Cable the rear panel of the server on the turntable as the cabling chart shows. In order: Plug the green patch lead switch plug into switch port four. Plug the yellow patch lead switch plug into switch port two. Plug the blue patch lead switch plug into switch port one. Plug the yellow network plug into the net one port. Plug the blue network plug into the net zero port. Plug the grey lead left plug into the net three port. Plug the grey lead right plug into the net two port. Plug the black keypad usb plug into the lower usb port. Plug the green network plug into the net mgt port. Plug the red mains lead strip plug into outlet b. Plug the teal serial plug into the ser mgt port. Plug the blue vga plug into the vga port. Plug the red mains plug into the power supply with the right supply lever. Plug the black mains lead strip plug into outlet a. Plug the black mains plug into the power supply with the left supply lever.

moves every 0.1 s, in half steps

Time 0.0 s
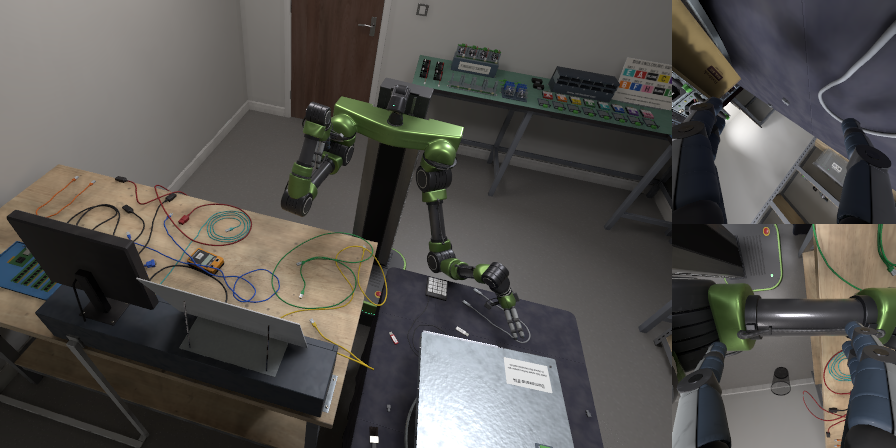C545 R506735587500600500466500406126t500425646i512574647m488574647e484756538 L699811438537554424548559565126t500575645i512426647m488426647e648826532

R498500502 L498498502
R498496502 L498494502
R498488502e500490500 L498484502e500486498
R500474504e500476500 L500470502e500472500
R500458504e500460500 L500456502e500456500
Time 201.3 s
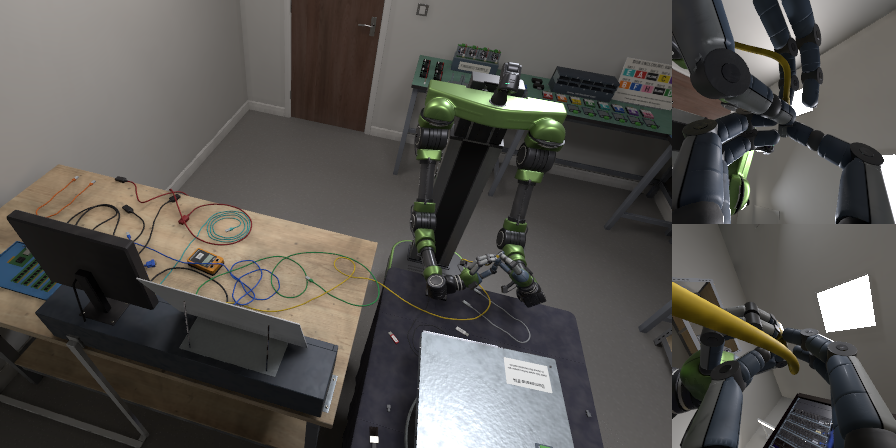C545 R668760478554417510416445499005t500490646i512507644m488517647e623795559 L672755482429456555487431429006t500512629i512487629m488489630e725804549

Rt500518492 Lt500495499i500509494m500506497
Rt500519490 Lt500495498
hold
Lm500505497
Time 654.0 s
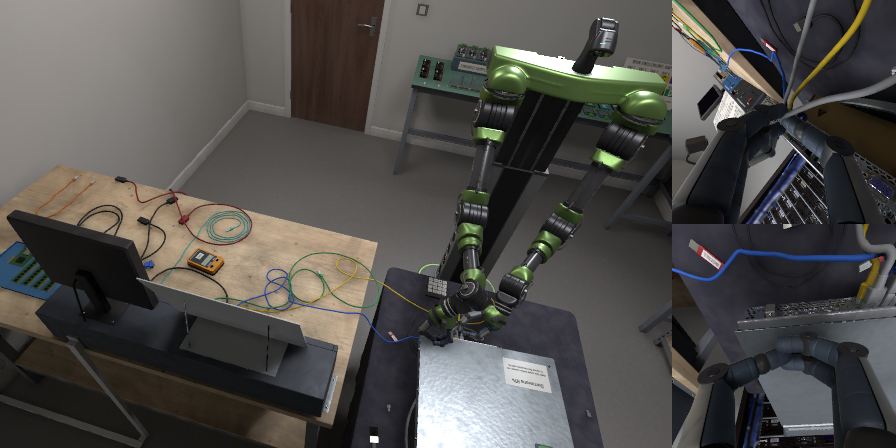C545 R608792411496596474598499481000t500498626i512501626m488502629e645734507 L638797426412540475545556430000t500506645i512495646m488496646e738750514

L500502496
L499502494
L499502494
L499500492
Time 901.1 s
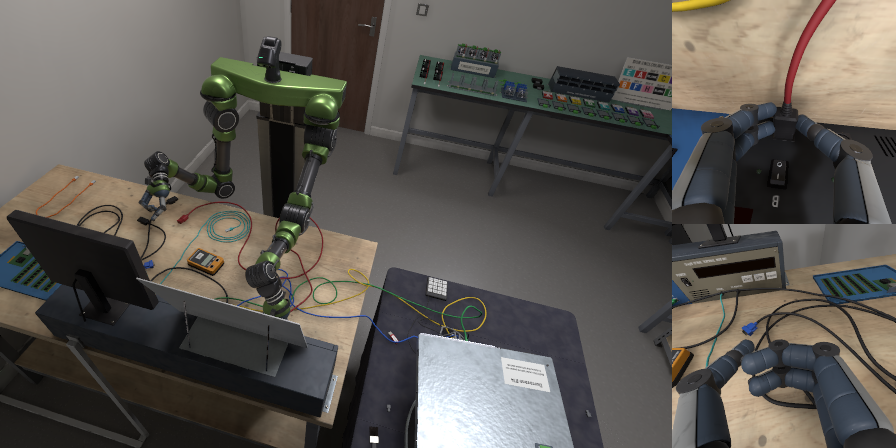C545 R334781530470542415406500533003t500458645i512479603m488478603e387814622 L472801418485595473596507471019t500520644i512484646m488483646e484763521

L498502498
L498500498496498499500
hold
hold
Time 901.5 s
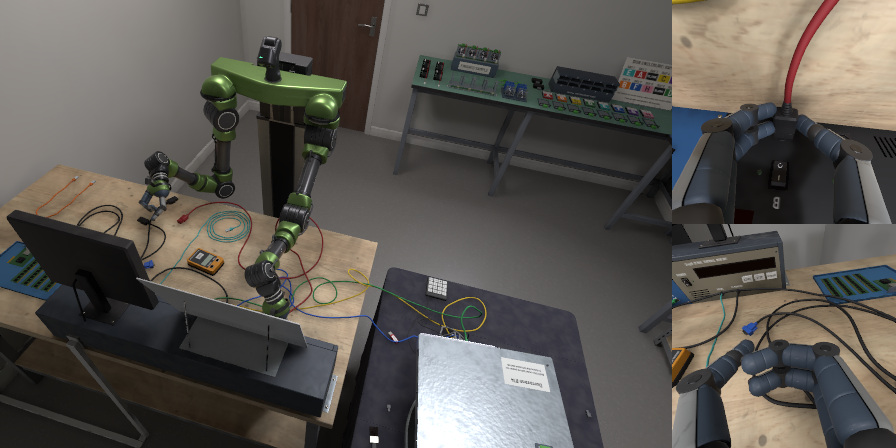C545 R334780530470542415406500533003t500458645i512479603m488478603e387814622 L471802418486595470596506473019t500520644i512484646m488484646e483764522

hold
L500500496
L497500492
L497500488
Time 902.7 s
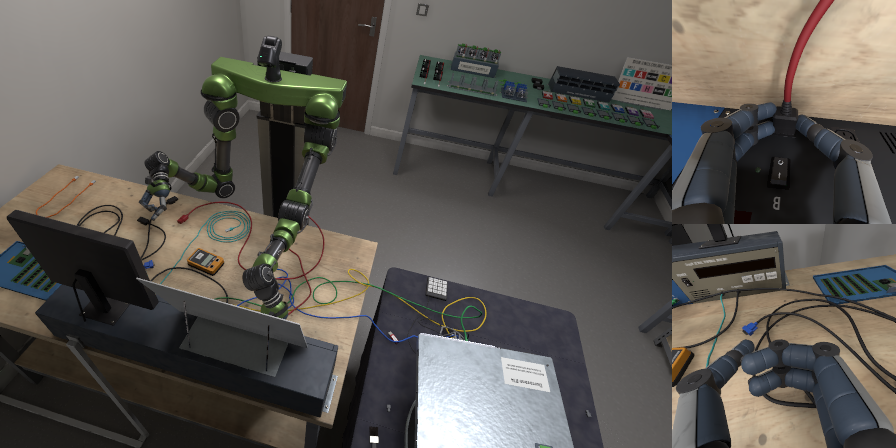C545 R334780531470542415406500533003t500458645i512479603m488478603e387814622 L471802415487595471596505473019t500520644i512483646m488483646e482758519

L496498482
hold
L494498483
hold
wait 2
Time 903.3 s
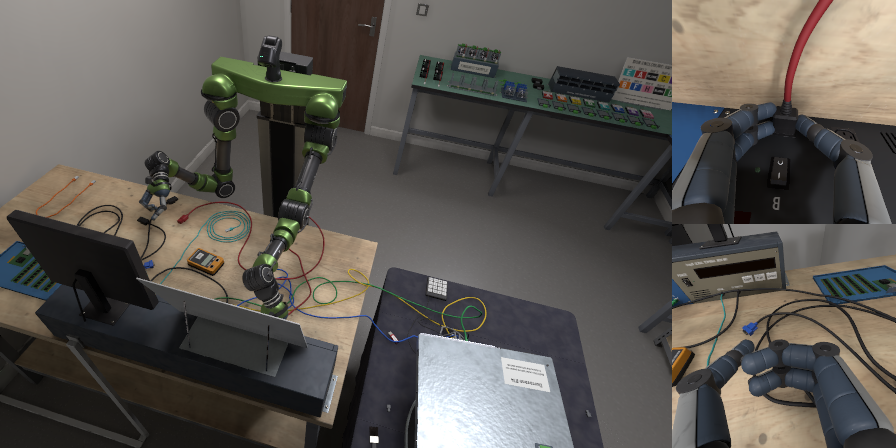C545 R334780531470542414406500533003t500458645i512479603m488478603e387814622 L471802415487595471596505473019t500520644i512483646m488483646e482757518

L497498488
L497498494
L498498498
L498498502
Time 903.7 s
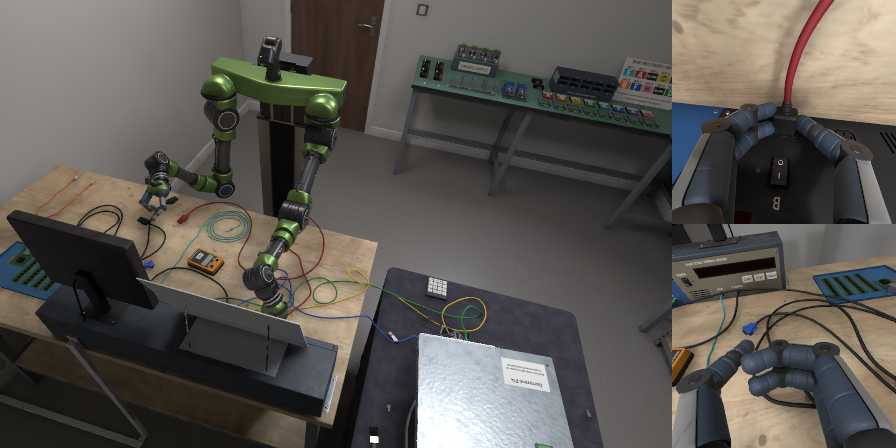C545 R334780530470542415406500533003t500458645i512479603m488478603e387814622 L471802415487595471596505473019t500520644i512483646m488483646e483759519

L499498504
L499498504
hold
hold
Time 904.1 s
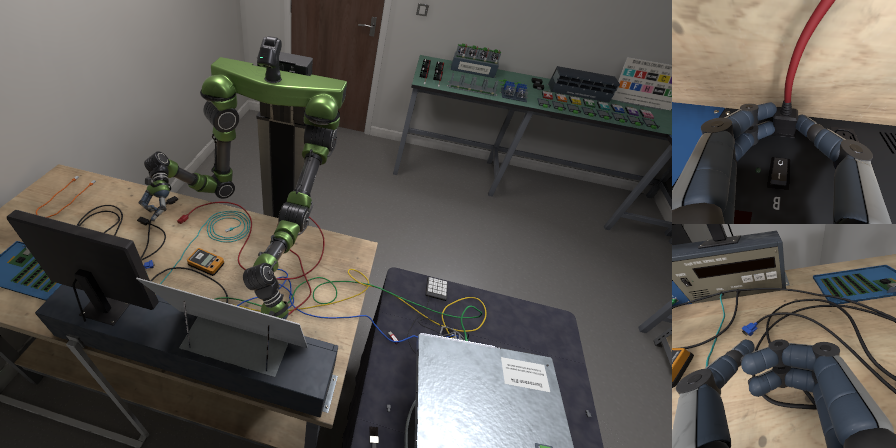C545 R334781530470542415406500533003t500458645i512479603m488478603e387814622 L471802415486594470596505473019t500520644i512483646m488483646e483761520

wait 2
Lt500484493i500514495m500513495
L499498504t500501500i500501500m500501500
Lt500501500i500499500m500499500
Lt500502500i500497500m500497500
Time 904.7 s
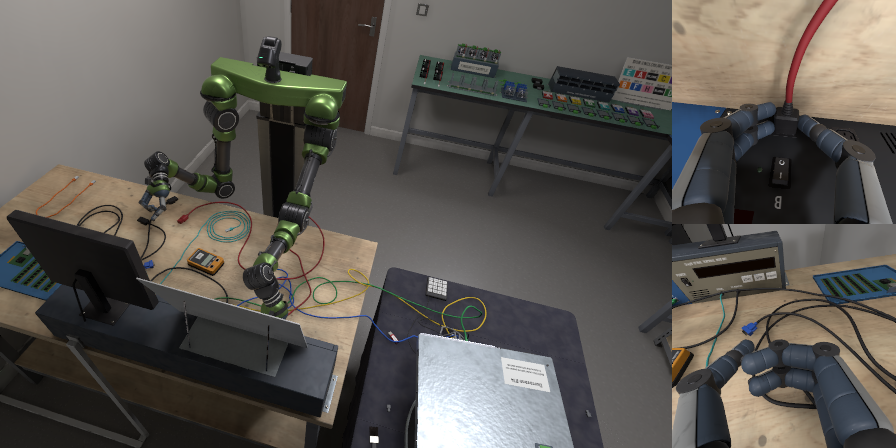C545 R334781530470542415406500533003t500458645i512479603m488478603e387814622 L471802416486594470596505473024t500523644i512482647m488482646e483761520

Lt500502500i500496500m500496500
Lt500507500i500490500m500491500
Lt500509501m500491500
Lt500506501i500493500
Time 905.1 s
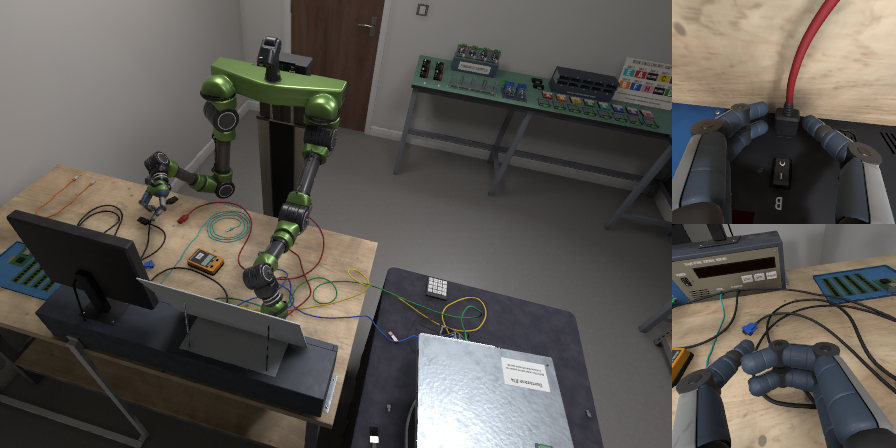C545 R334781530470542415406500533003t500458645i512479603m488478603e387814622 L470802416486594470596505473040t500530645i512473647m488474646e483762520

Lt500501501
hold
hold
Lm500499501
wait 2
L502494504
L503488508
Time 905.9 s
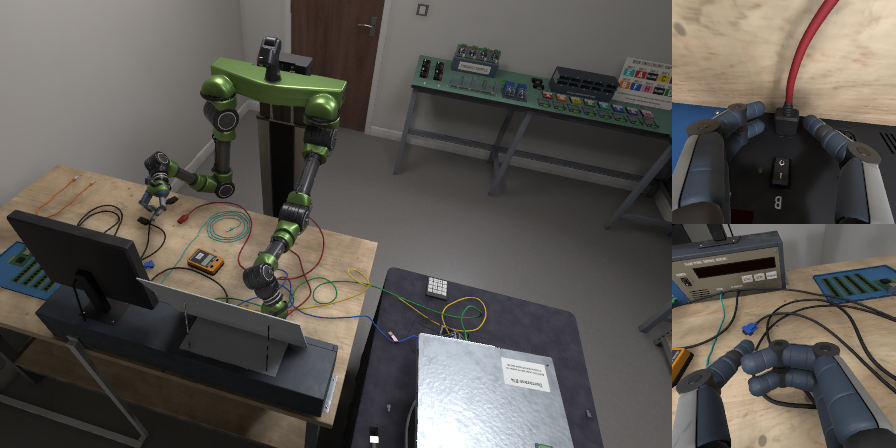C545 R334781530470542415406500533003t500458645i512479603m488478603e387814622 L471802416486594470596505473042t500530645i512471647m488471647e483762520

L505480511
L506474517
L509454525
L515428540
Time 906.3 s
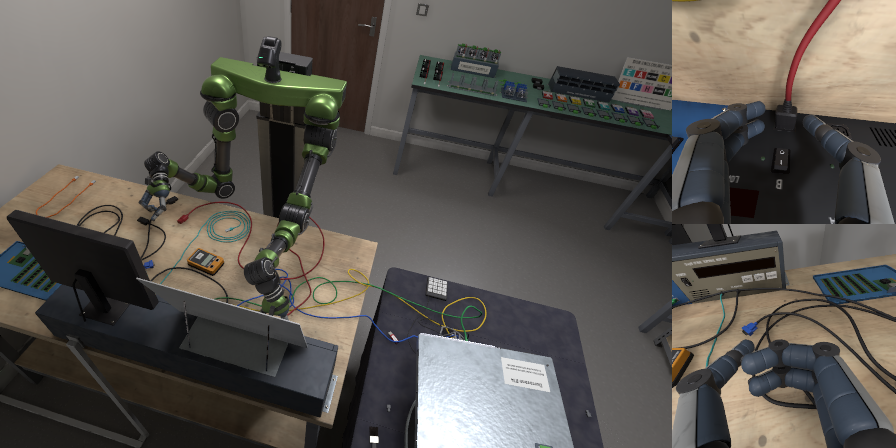C545 R334781530470542415406500533003t500458645i512479603m488478603e387814622 L471797418486594470596505473042t500530645i512471647m488471647e483764521

L520402550
L521388560
L519402554
L513434537
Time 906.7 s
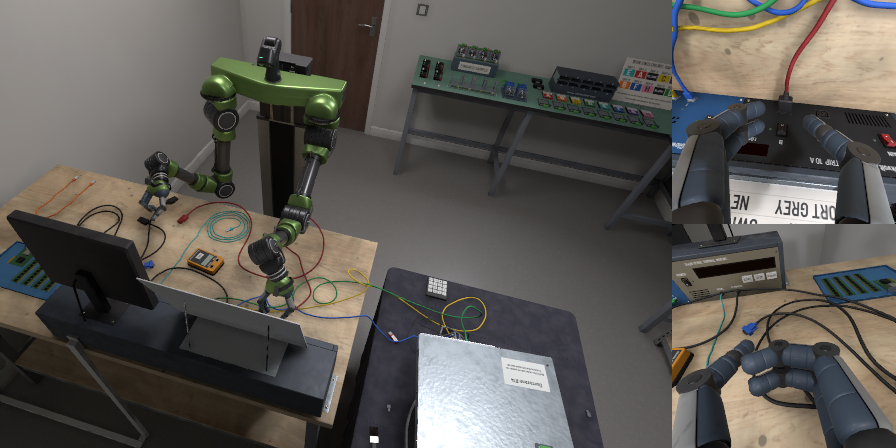C545 R334780530470542415406500533003t500458645i512479603m488478603e387814622 L474781426486594469596505473042t500530645i512471647m488471647e484767523

hold
hold
hold
hold
hold
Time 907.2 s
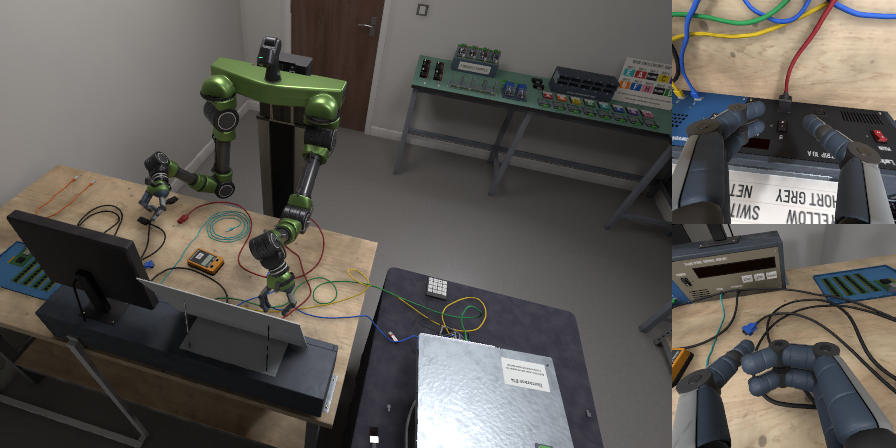C545 R334781530470542415406500533003t500458645i512479603m488478603e387814622 L475779428486594470596505473042t500530645i512471647m488471647e484767523

Lt500502501i500497501m500498501
Lt500513503i500487503m500487503
Lt500526504i500474503m500471503
Lt500534501i500462500m500464500
Lt500530498i500471498m500470497
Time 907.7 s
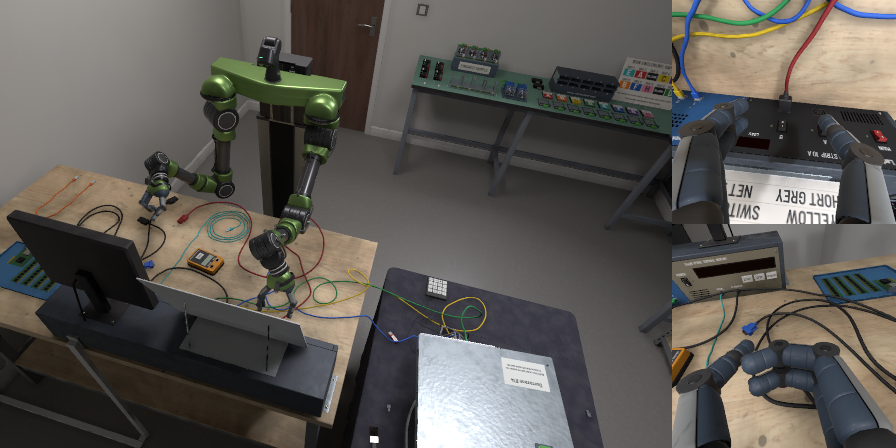C545 R334781530470542415406500533003t500458645i512479603m488478603e387814622 L475779428486594470596505473093t500555650i512446650m488444651e484767523

Lt500520496i500480496m500482496
hold
hold
hold
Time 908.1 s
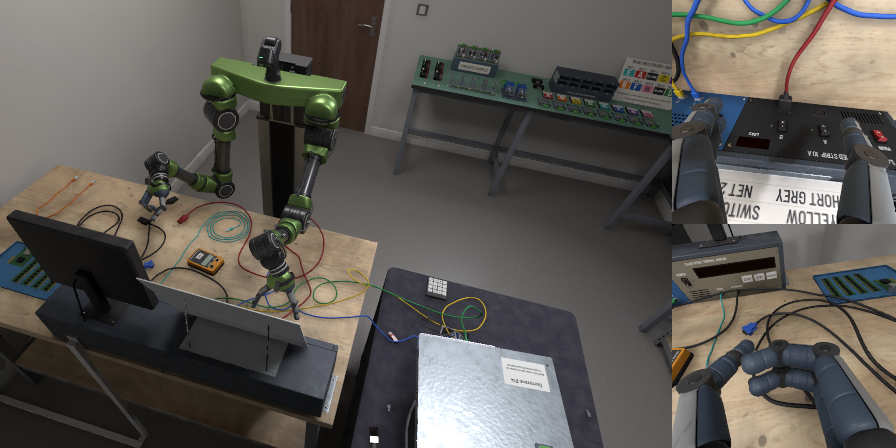C545 R334781530470542415406500533003t500458645i512479603m488478603e387814622 L475779428486594470596505473126t500574646i512426647m488427647e484767523

R500496502 L502494502
R500486502e498486498 L502486502e500484498
R500470502e498472498 L502470502e500468498
R502452502e498456498 L500454502e500452498
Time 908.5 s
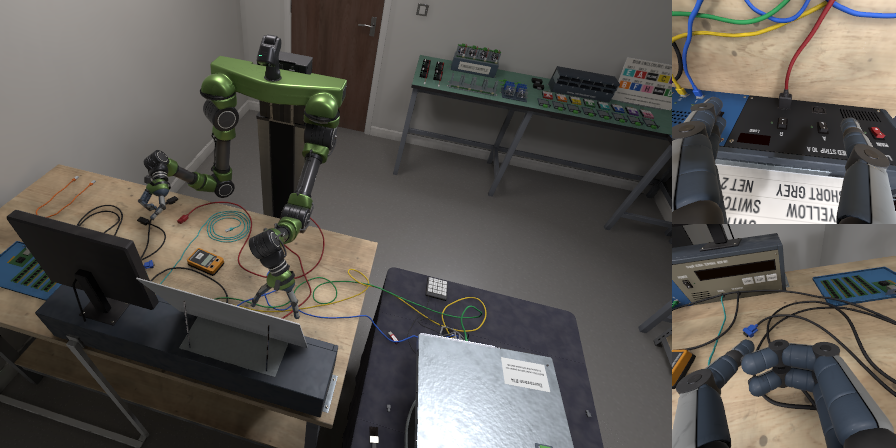C545 R334778530470542415406500533003t500458645i512479603m488478603e387812622 L475776428486594470596505473126t500575646i512426647m488427647e484765523

R502438502e493446495 L500438502e498440496
R502432502e491442493 L500432504e498434496
R500434502e493442495 L500434502e500436496
R500438502e498442498 L502438502e500438498
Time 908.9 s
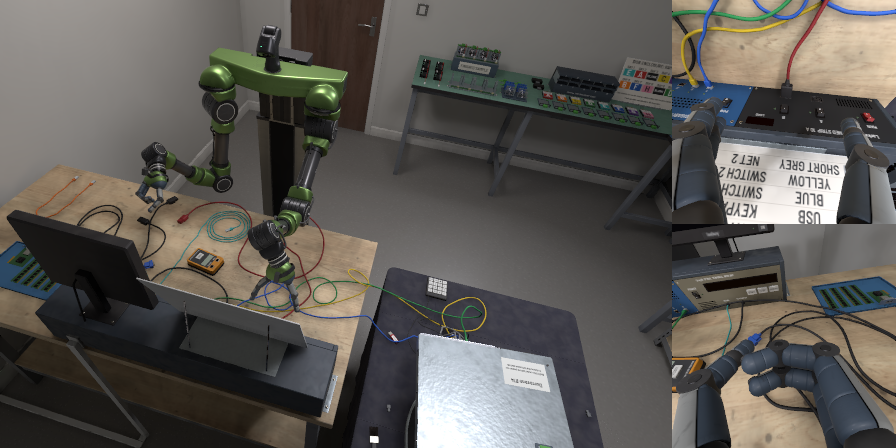C545 R334768530470542415406500533003t500458645i512479603m488478603e386804621 L475766428486594470596505473126t500575646i512426647m488427647e484756522

R500438502e498442498 L502438502e500438498
R502440502e500442498 L502438502e500438498
R502442502e500442500 L502440502e500440498
R502442502e500442500 L500442502e500440498
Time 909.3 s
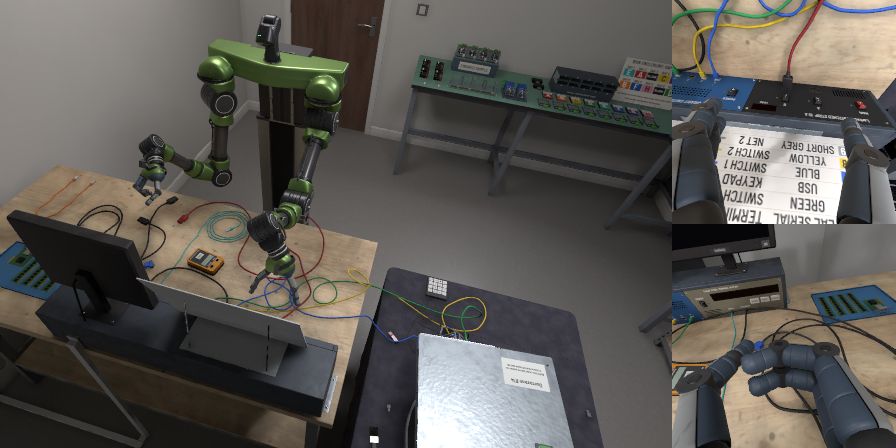C545 R334759530470542415406500533003t500458645i512479603m488478603e386795621 L475757428486594470596505473126t500575646i512426647m488427647e484747522

R500440502e500442498 L500442504e500440498
R500440502e498442498 L500440504e500438498
R500444502e500442500 L502444504e500440500
R502452502e507442505 L502452502e500444502
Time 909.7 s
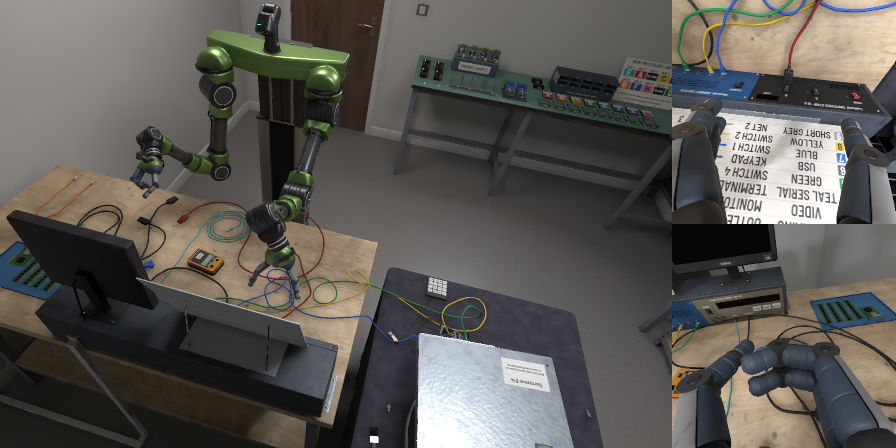C545 R334750530470542415406500533003t500458645i512479603m488478603e386785621 L475748428486594470596505473126t500575646i512426647m488427647e484738522

R502466502e509456505 L502466502e500458502
hold
hold
R500496502
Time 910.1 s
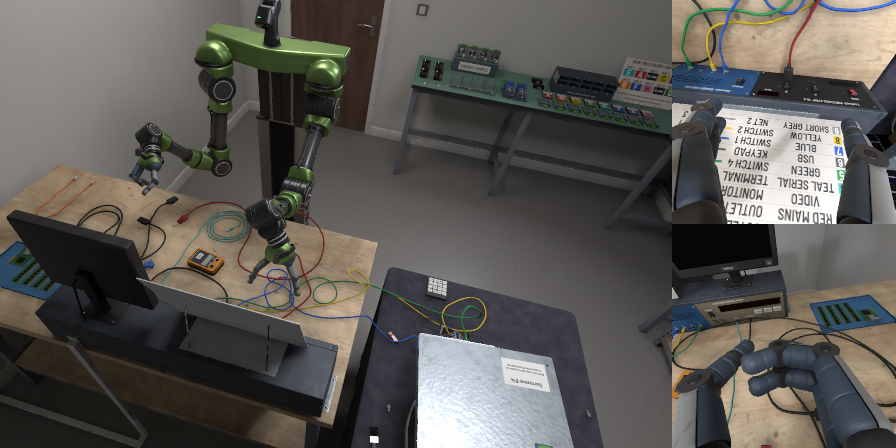C545 R334747530470542415406500533003t500458645i512479603m488478603e387780622 L475745428486594470596505473126t500575646i512426647m488427647e484733523

L500498502
hold
hold
L473508524502496488500t500496500i500504500m500504500
L443520543507494477500t500489500i500512500m500511500
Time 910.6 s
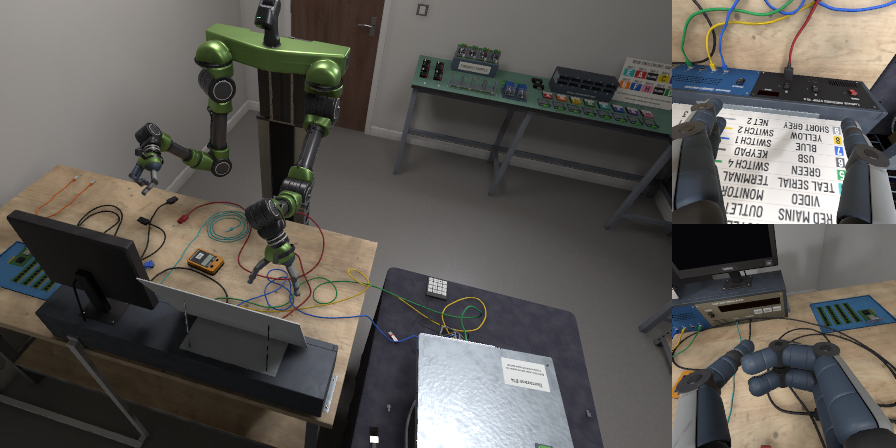C545 R334747530470542415406500533003t500458645i512479603m488478603e387780622 L474745428488595470596504473126t500574646i512427647m488428647e483733523

L408532568508496467500t500489500i500512500m500511500
L385538583507500463500t500490499i500511499m500510499
L373540594508508465500t500490499i500511499m500510499
L369542599506514469500t500490500i500511500m500511500
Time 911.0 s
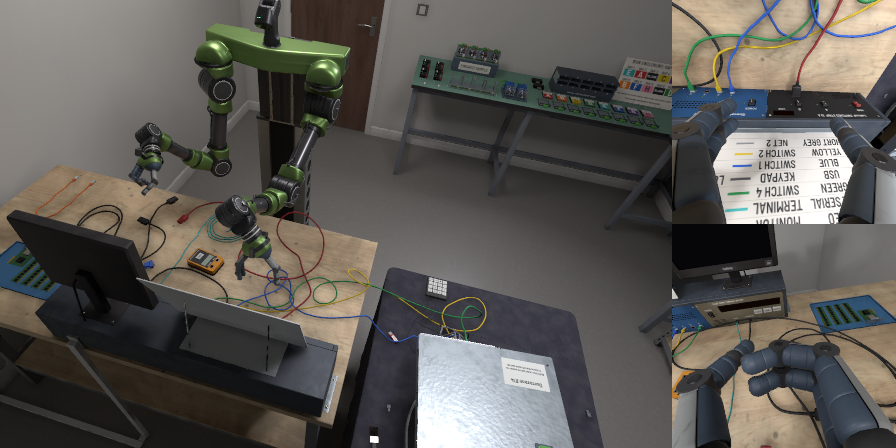C545 R334747530470542415406500533003t500458645i512479603m488478603e387780622 L458751439505596474596488474099t500559646i512443646m488443647e471737530

L371546601507522477500t500489500i500512500m500512500
L373550600508528483500t500488499i500513496m500512497
L377556600511534491500t500489495i500512492m500512493
L379560600513540494500t500488489i500514485m500513486
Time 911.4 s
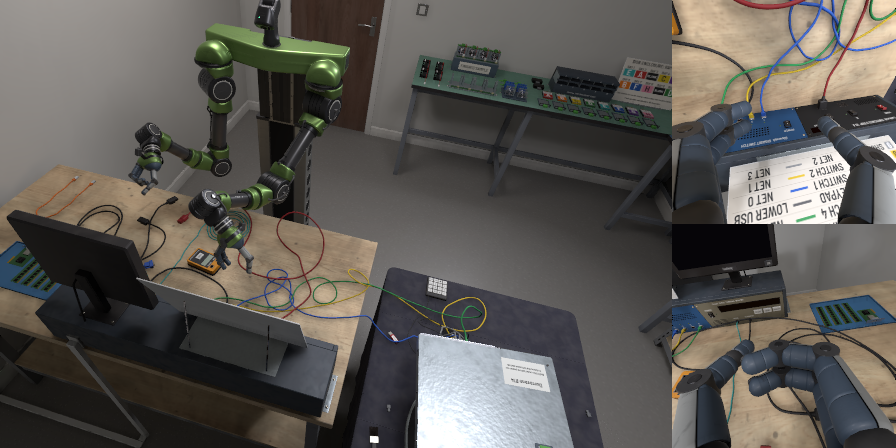C545 R334747530470542415406500533003t500458645i512479603m488478603e387780622 L438759455513596477589479461069t500545644i512460643m488458644e461743540

L381564599516544498500t500487485i500511488m500512487
L383570599516546502500t500489489i500510493m500511492
L387574597519546504500t500489494i500510498m500510497
L389578596519544506500t500490498i500506499m500506499
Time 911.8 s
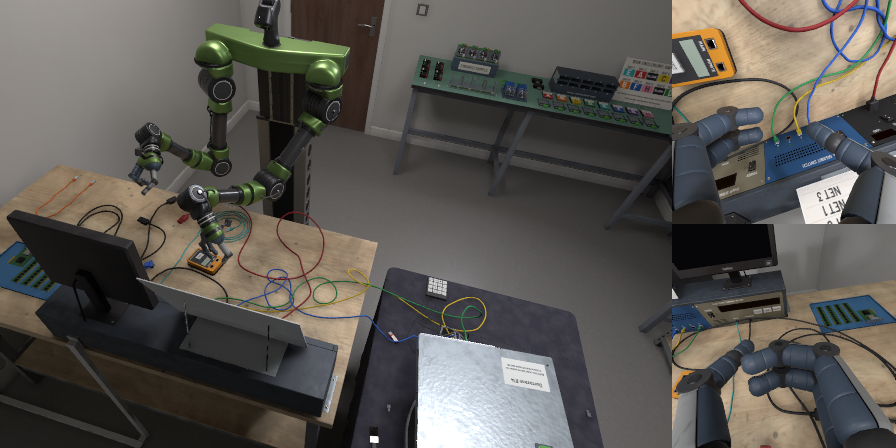C545 R334747530470542415406500533003t500458645i512479603m488478603e387780622 L419770470509598482577482439039t500530630i512473631m488473631e456749550

L391584594521542505500t500494499i500506499m500506499
L396586589521538505500t500495500i500504500m500505500
L413578577519528504500t500495498i500504499m500505499
L435564560514520502500t500498500i500502500m500502500
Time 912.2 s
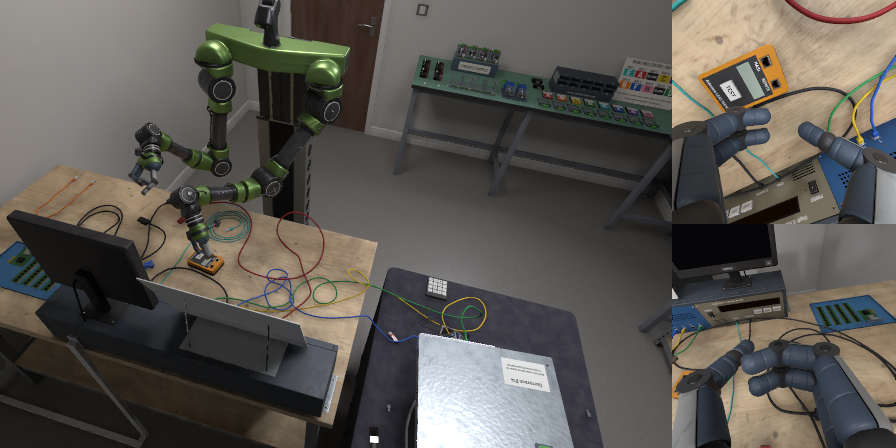C545 R334747530470542415406500533003t500458645i512479603m488478603e387780622 L402783484504600492563491423025t500522629i512479630m488479631e452751557

L461540539t500494497i500505498m500505498
Lt500500501i500500501m500499500
Lt500501501m500499500
Li500498501m500498501
